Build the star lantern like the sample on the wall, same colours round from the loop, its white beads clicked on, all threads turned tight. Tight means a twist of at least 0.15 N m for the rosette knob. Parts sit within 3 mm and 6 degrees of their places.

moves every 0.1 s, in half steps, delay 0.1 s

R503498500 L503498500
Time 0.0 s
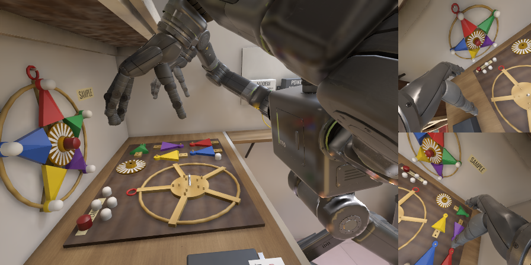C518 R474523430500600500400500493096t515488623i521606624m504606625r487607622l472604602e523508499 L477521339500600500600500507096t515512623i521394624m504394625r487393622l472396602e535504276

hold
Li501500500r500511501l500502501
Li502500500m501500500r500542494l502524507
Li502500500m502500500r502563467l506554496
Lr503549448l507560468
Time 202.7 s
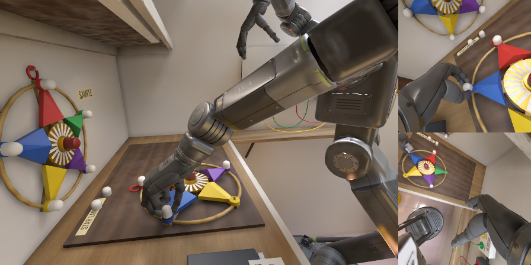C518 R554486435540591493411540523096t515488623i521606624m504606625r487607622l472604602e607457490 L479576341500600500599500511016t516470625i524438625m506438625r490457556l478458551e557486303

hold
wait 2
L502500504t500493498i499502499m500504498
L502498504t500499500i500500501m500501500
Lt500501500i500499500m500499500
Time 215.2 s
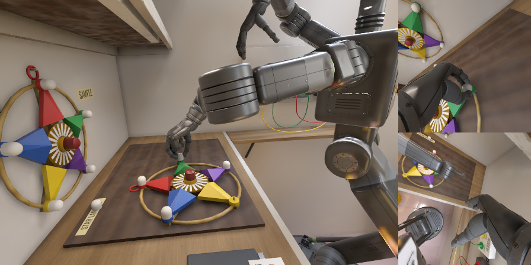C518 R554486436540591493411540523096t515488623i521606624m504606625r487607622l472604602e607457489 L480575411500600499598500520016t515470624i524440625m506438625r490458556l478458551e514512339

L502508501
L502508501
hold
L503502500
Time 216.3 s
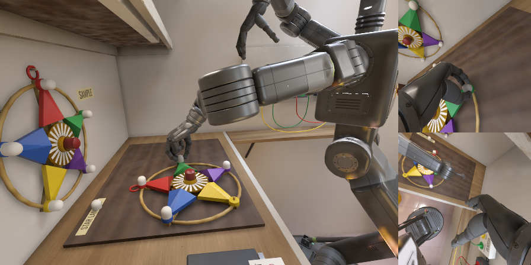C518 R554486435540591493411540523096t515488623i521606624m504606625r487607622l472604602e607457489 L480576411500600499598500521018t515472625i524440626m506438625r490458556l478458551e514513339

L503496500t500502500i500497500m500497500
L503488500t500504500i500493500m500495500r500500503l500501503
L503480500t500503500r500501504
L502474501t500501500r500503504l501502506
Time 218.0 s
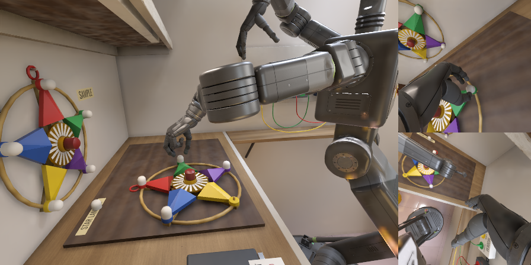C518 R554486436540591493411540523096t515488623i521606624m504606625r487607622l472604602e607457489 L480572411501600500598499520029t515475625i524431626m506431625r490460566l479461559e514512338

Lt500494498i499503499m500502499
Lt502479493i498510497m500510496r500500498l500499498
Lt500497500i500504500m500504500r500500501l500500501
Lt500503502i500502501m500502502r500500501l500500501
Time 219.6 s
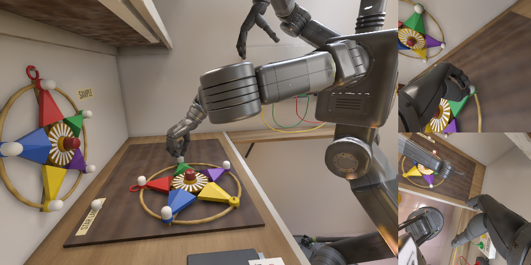C518 R554486435540591493411540523096t515488623i521606624m504606625r487607622l472604602e607457489 L480573411499600500598501521004t515463624i524444626m506444624r490460566l479461560e515512338

L504524501m500497503
L504528501
L506532502m501497504
L504534501m501496505
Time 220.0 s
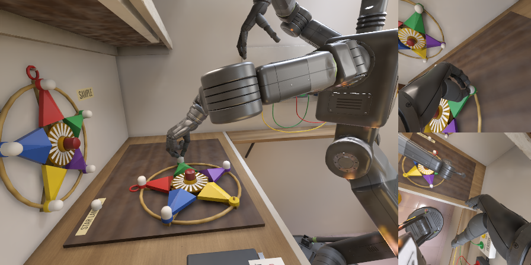C518 R555486435540592493411540523096t515488623i521606624m504606625r487607622l472604602e607457489 L480574411498600501598502521004t515464624i524444626m506445623r490460566l479461560e515512338

L504540501t501498500m501495505
L497500503500500500500m501494506
Lt501497500m501493506
Lm501493505
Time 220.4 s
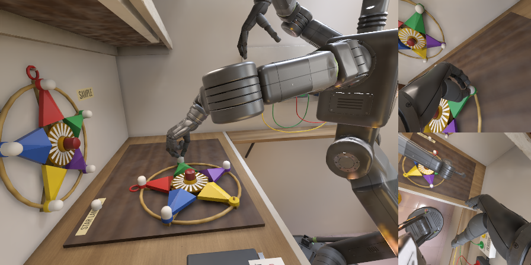C518 R555486435540592493411540523096t515488623i521606624m504606625r487607622l472604602e607457489 L480573410498600501598502521005t515464624i524444626m506446624r490460566l479461560e515512338

Lm500500499
Lt502497500m499503497
hold
Lt502500500i500497500m500499499
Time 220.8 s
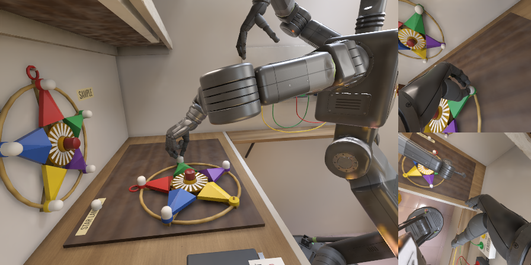C518 R554486435540591493411540523096t515488623i521606624m504606625r487607622l472604602e607457489 L479573411498600501598502521006t514463625i524444626m507441627r490460566l479461560e515512338

L499494502t502507500i500492500m500493499
L497484497500498500500t502515500i500487500m500488500
L487476487500494500500t501517500m500490500
L473472470500488500500t499509500
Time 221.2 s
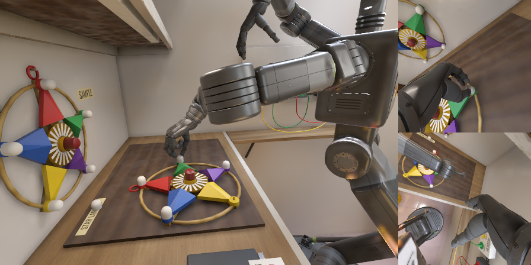C518 R554486435540591493411540523096t515488623i521606624m504606625r487607622l472604602e607457489 L479572411498600501598502521019t516469625i524436626m506436625r490460566l479461560e515512338

L453474446500478500500t499501500
L436480427500470503500
L421490413500462503500
L413496404502460501500
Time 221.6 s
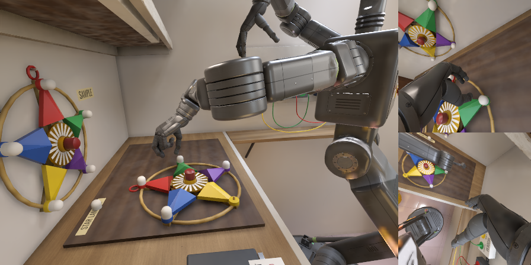C518 R554486436540591493411540523096t515488623i521606624m504606625r487607622l472604602e607457489 L470568401498600501594502534032t515477625i524430626m506430626r490460566l479461560e517509334

L412498400502458501500
L410496398500458503500
L412496400500458503500
L413498404500460503500
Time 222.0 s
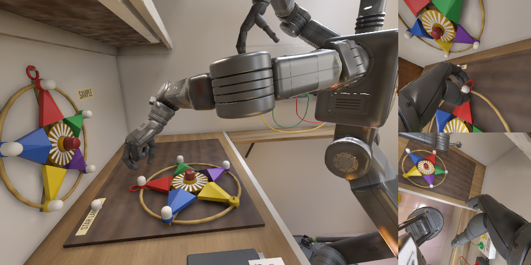C518 R554486435540591493411540523096t515488623i521606624m504606625r487607622l472604602e607457489 L452568381497600501580502560032t515477625i524430626m506430626r490460566l479461560e518508331

L418502410499462502500
L428508421499466502500e483510530
L445514437497474503500e483508530
L463516460499482504500
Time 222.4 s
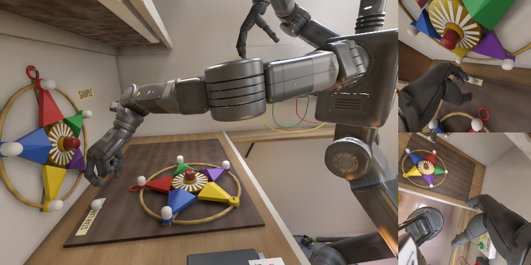C518 R554486435540591493411540523096t515488623i521606624m504606625r487607622l472604602e607457490 L435569362496600500562502579032t515477625i524430626m506430626r490460566l479461560e516510335

L484518482
L495514493
L502506501
hold
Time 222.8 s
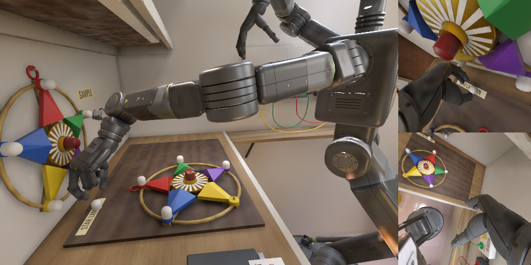C518 R554486436540591493411540523096t515488623i521606624m504606625r487607622l472604602e607457490 L429573357495600500555503583032t515477625i524430626m506430626r490460566l479461560e514511338

hold
hold
L502504501500498500500
L502512501
L502522501
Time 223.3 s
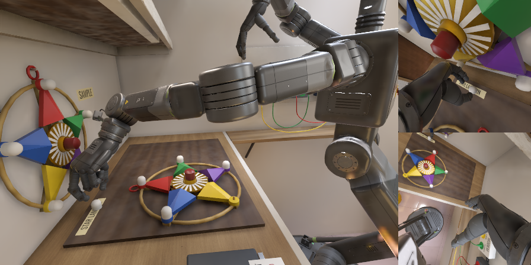C518 R554486436540591493411540523096t515488623i521606624m504606625r487607622l472604602e607457490 L429573357495600499555503583032t515477625i524430626m506430626r490460566l479461560e514511339

L502528501
L502528501
L502524501
L500516500
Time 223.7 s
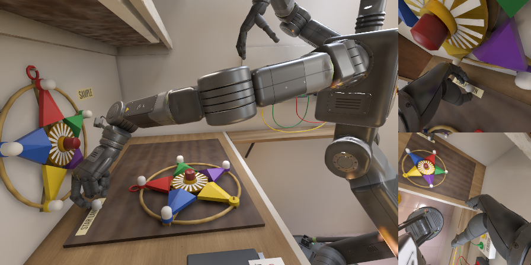C518 R554486436540591493411540523096t515488623i521606624m504606625r487607622l472604602e607457490 L429579357495600499555503584032t515477625i524430626m506430626r490460566l479461560e514513340

L502510501
L502502501
hold
hold
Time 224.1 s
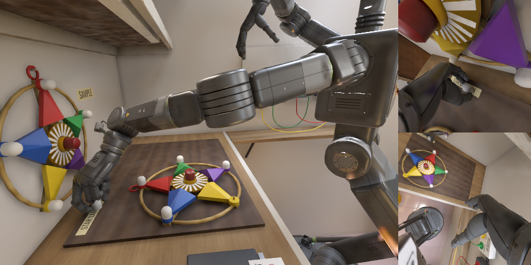C518 R554486436540591493411540522096t515488623i521606624m504606625r487607622l472604602e607457490 L429582357495600499555503584032t515477625i524430626m506430626r490460566l479461560e513514341

hold
hold
L503496500
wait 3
L503496500t500493500i500506500m500506500
hold
Lt500493500i500506500m500506500
Lt500494500i500506500m500506500
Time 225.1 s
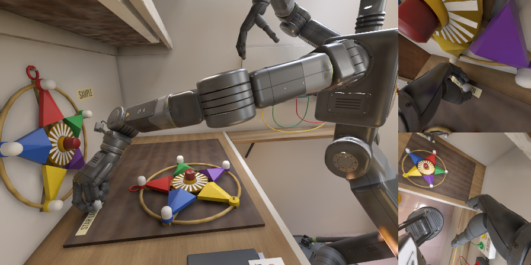C518 R554486436540591493411540523096t515488623i521606624m504606625r487607622l472604602e607457490 L429582357495600499555503584022t515472625i524434626m506434626r490460566l479461560e513514341

Lt499499500i500506500m500501500
Lt499497499i499502499m500502499
Lt500490497i499503499m500504498r500500499l500500499
Lt502485495i499504498m499507497r500500497l501500497
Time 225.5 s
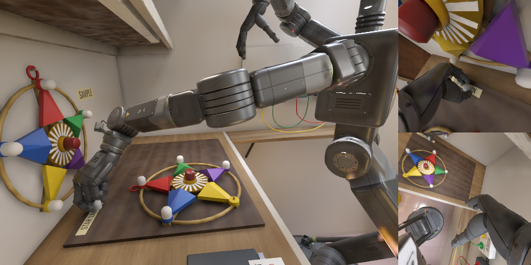C518 R554486436540591493411540523096t515488623i521606624m504606625r487607622l472604602e607457490 L429581357495600499555503584019t515471625i524439626m507436626r490460566l479461560e513514341

L502494501t502487496
L502486501t501488497i499506498r500500497l501499497
L504476501500502500500r500500497l501500497
L508466499500504500500r500500497l501500498
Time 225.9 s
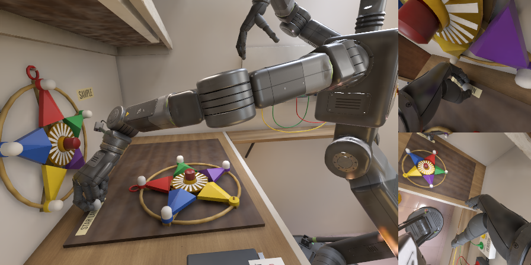C518 R554486436540591493411540523096t515488623i521606624m504606625r487607622l472604602e607457490 L429581357495600499555503584016t516469624i524438625m506437626r490460563l479461557e513514341

L516460500500510500500r500500497l500500498
L523458501500518500500t500487496r500500497l500500498
L531458500500528500500l500500498
L537464499500534500500r500499498l500499498
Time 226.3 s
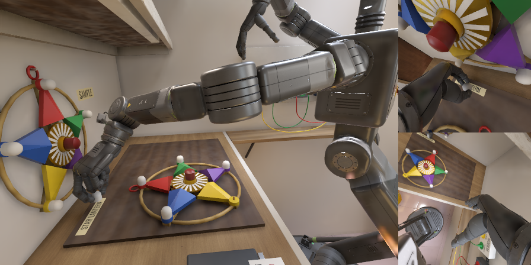C518 R554486436540591493411540522096t515488623i521606624m504606625r487607622l472604602e607457490 L431574357495600500560503580017t516469625i524438625m506437625r490460559l479461554e516511336

L542470499500536497500i499507498r500499498
L542474499500538497500t501487496l500499499
L544478500500538500500t501486496m500507497r500499499l500499499
L544484500500540500500
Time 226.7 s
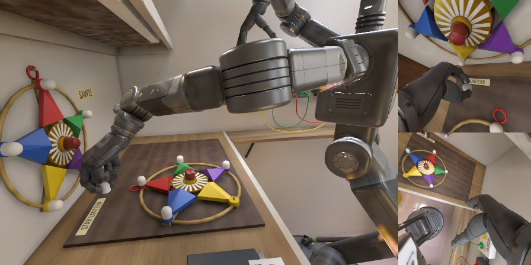C518 R554486435540591493411540523096t515488623i521606624m504606625r487607622l472604602e607457490 L439568356496600500578503563016t515469625i524438625m506437626r490459557l479460552e523504325

L544490500501540498500r499499499l500499499
L541494500501538498500t501485495m500508497r499499499e539476465
L544496500501538498500r499498499e539482468
L543496501500538500500i498508497e540480470
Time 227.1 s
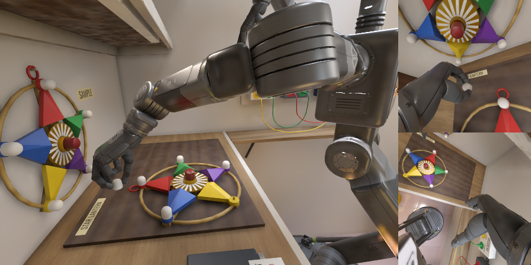C518 R554486435540591493411540523096t515488623i521606624m504606625r487607622l472604602e607457490 L447566356496600502592503539016t515469624i524438625m506437625r490458556l478458551e532498316

L544498500498538499500r500499500
L544498500498538499500
L541498500500540500500
L541498500500540500500
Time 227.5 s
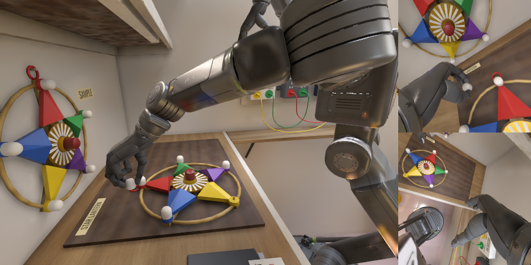C518 R554486435540591493411540523096t515488623i521606624m504606625r487607622l472604602e607457490 L456566356497600502599502514016t515469624i524439625m506437625r490457556l478458551e540493311

L541498500500538500500
L543498501500538497500
L543498501500538497500
L543498501501538498500
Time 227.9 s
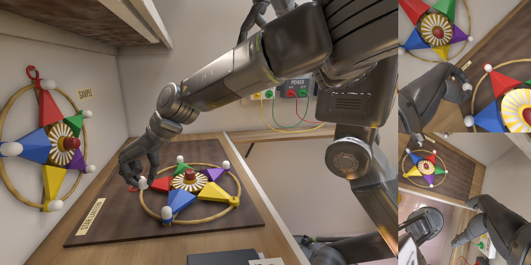C518 R554486435540591493411540523096t515488623i521606624m504606625r487607622l472604602e607457490 L464566355498600502599502486016t515469624i524439625m506437625r490457556l478458551e547488307

L543498501500538500500
L541498500500540500500
L543498501498540499500
L543498501498540499500
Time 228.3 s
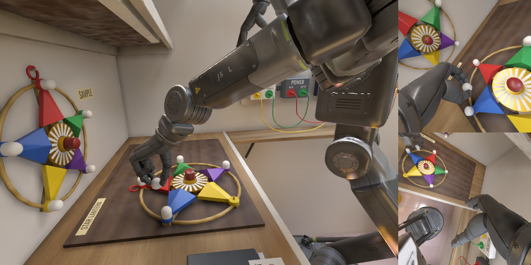C518 R554486435540591493411540523096t515488623i521606624m504606625r487607622l472604602e607457490 L473566355499600503592502461016t515469624i524439625m506437625r490457556l478458551e553482305

L543498501498538499500
L542500503500538500500
L542500503500540500500
L542498503500540500500
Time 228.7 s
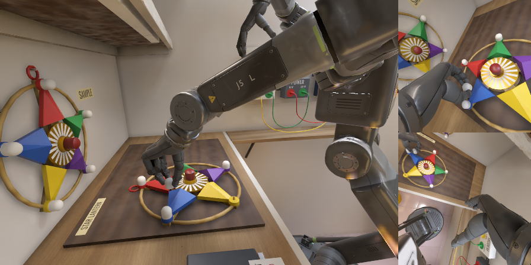C518 R554486435540591493411540523096t515488623i521606624m504606625r487607622l472604602e607457490 L481566355500600502579501438016t515469624i524439625m506437625r490457556l478458551e559484303

L543498501498540499500
L544498503498540499500
L542498503500540500500
L540498502500540500500
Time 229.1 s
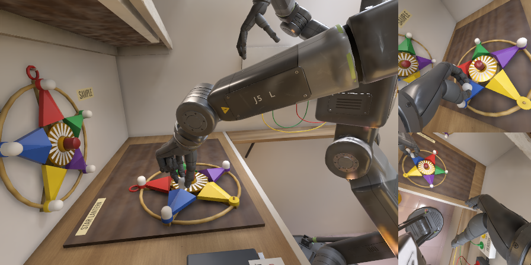C518 R554486435540591493411540523096t515488623i521606624m504606625r487607622l472604602e607457490 L489566355501600502559501419016t515469624i524439625m506437625r490457556l478458551e565491299

L541498500499540502500
L541498500497540500500t500484495i499507498
L542498503498538499500
L542498503498538499500
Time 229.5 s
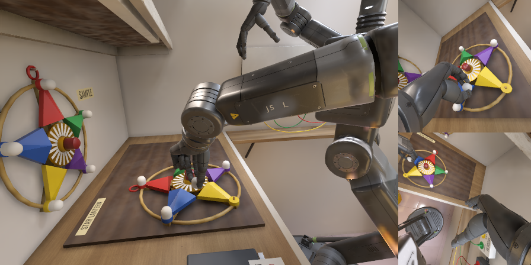C518 R554486435540591493411540523096t515488623i521606624m504606625r487607622l472604602e607457490 L498566354500600501534501406016t515469624i524439625m506437625r490457556l478458551e569495298

L542500503500538500500
L542498503500540500500
L542498503500540500500
L541498500498538499500
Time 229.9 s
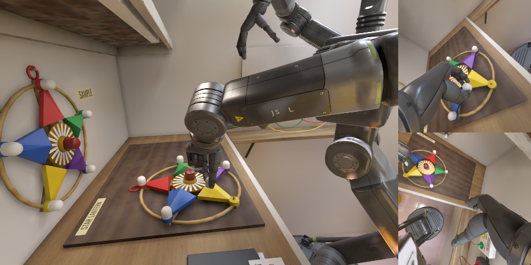C518 R554486435540591493411540523096t515488623i521606624m504606625r487607622l472604602e607457490 L506566354500600501508501400016t515469624i524438625m506437625r490457556l478458551e571497297

L541500500498538499500
L540500502500538500500
L539504503500536500500
L534510502500532500500
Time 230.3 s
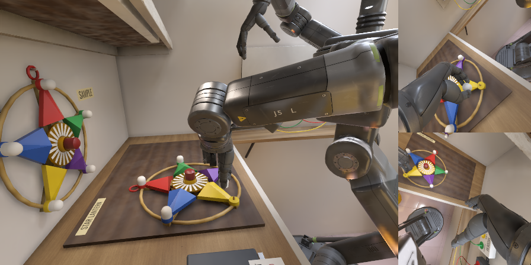C518 R554486435540591493411540523096t515488623i521606624m504606625r487607622l472604602e607457490 L514566354500600500481500402016t515469624i524438625m506437625r490457556l478458551e572498297

L529518503498526499500
L519524502498518499500
L510524503500510500500
L504520501
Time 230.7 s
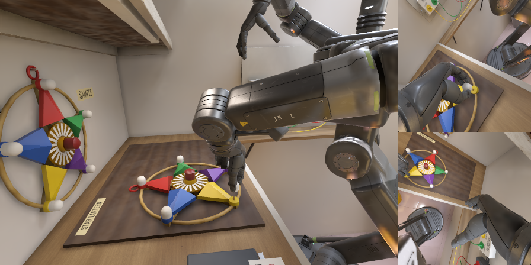C518 R554486435540591493411540523096t515488623i521606624m504606625r487607622l472604602e607457490 L520570354500600500463500407016t515469624i524438625m506437625r490457556l478458551e571498297

L502512501
hold
hold
hold
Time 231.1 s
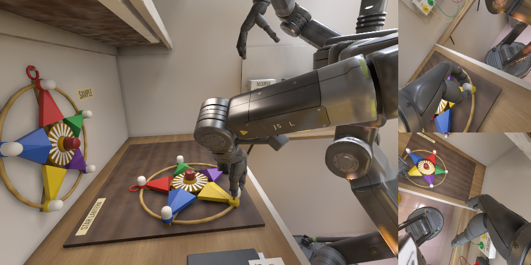C518 R554486435540591493411540523096t515488623i521606624m504606625r487607622l472604602e607457490 L521573354500600500462500408016t515469624i524438625m506437625r490457556l478458551e571499297

hold
L499498504
L498500506
hold
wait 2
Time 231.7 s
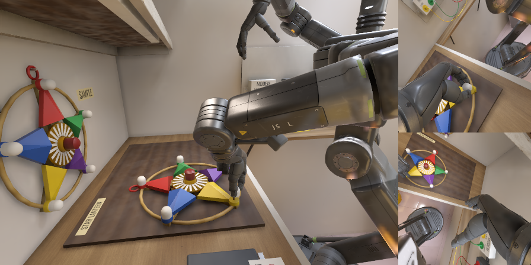C518 R554486435540591493411540523096t515488623i521606624m504606625r487607622l472604602e607457490 L520573354500600500462500408016t515469624i524438625m506437625r490457556l478458551e570499297

L499500502
L497502503497500500500
L497504503
L499506502
L499510502
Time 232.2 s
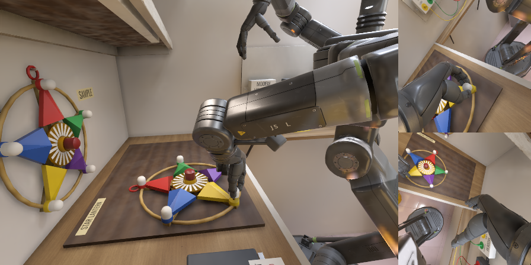C518 R554486435540591493411540523096t515488623i521606624m504606625r487607622l472604602e607457490 L520574354500600499462499408016t515469624i524438625m506437625r490457556l478458551e569499298

L500510503
L500510503
L500508503t502485496
hold
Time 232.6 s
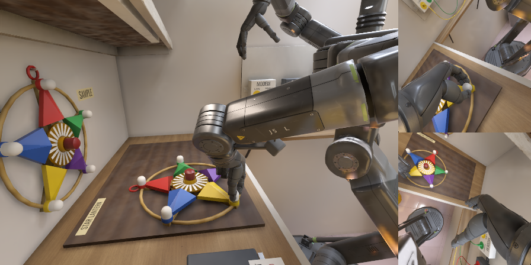C518 R554486435540591493411540523096t515488623i521606624m504606625r487607622l472604602e607457490 L520576354500600499462499408016t515469624i524438625m506437625r490457556l478458551e568499298

L500502503
hold
hold
L500498503
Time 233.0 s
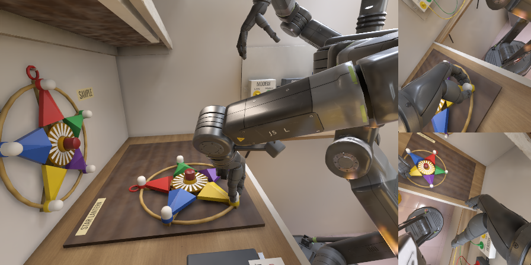C518 R554486435540591493411540523096t515488623i521606624m504606625r487607622l472604602e607457490 L520576354500600499462499408016t515469625i524439625m506437625r490457556l478458551e568499298

hold
hold
hold
hold
hold
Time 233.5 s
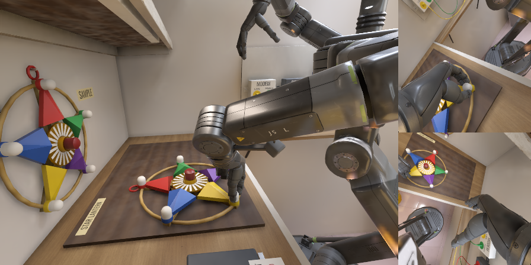C518 R554486435540591493411540523096t515488623i521606624m504606625r487607622l472604602e607457490 L520576354500600499462499408016t516469625i524439625m506437625r490457556l478458551e568499298

L500498503t500490498i499504499m500504499
L500496503t500498500i500501500m500501500
Lt500501500i500499500m500499500
Lt500501500i500499500m500499500
Lt500502500i500498500m500498500
L500496503i500497500m500497500
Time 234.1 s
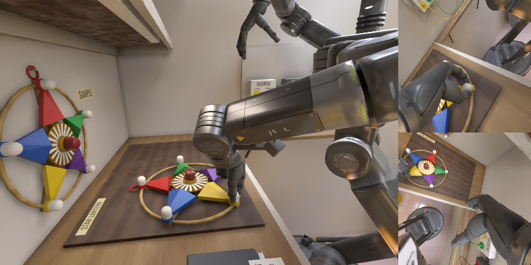C518 R554486435540591493411540523096t515488623i521606624m504606625r487607622l472604602e607457490 L520576354500600499462499408020t515471625i524437625m506436626r490457556l478458551e568499298

L500488503t500505499i500495499m500495499r500502502l500501502
L500482503t500504500i500496500m500497500r500503504l500501503
L500478503502500501500t500502499i500497500r500502507l501502506
L500478503l500501504
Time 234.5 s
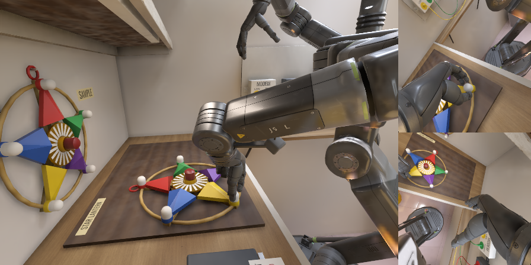C518 R554486435540591493411540523096t515488623i521606624m504606625r487607622l472604602e607457490 L520574354500600499462499408028t515475625i524433625m506431625r490459558l478459552e569499298

L500484503r500501503l500500502
Lr500500502l500500502
Lr500500502
Lr500500502
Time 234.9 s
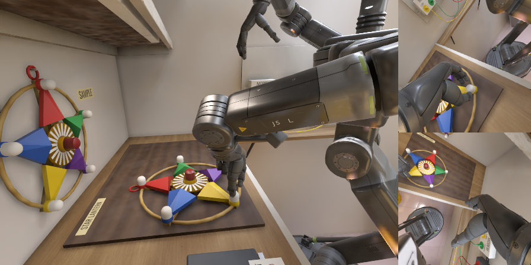C518 R554486435540591493411540523096t515488623i521606624m504606625r487607622l472604602e607457490 L520572354499600500462500408029t515475624i524431625m506431626r490460564l478460557e570498297

Lr500500502l501500501
Lt500496500i500505500m500506499l501501502
Lt500490500i500510500m500512499
Lt500490500i500511500
Lt500494500i500505500m500505500
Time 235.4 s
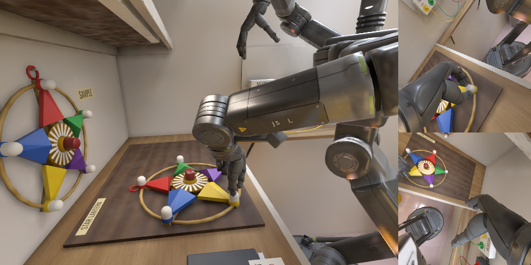C518 R554486435540591493411540523096t515488623i521606624m504606625r487607622l472604602e607457490 L520572354499600500462500408015t515469624i524438625m506440625r490460566l479461560e570498297

Lt500497500i500503500m500502500
Lt500501500i500501500m500499500
Lt500492497i499505498m500504498r500500499l500499499
Lt500499500i500501500m500501500r500500499l500499500
Lt500494498i499503499m500502499
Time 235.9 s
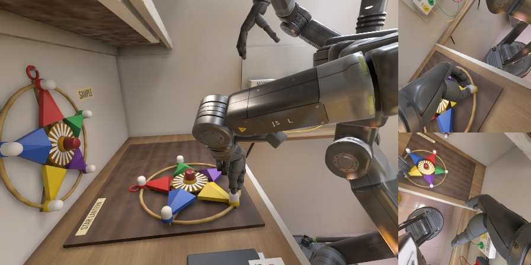C518 R554486435540591493411540523096t515488623i521606624m504606625r487607622l472604602e607457490 L520572354499600500462500408002t515462623i523445624m506444624r490460566l479461559e570498297

Lt502485494i498507497m500506497r500500497l500500498
Lt503474488i497513494m499512494l501500497
Lt503480491i498510496m499509496r500500497
L497498503t502490496i499507498m500504499r500500497l501499498
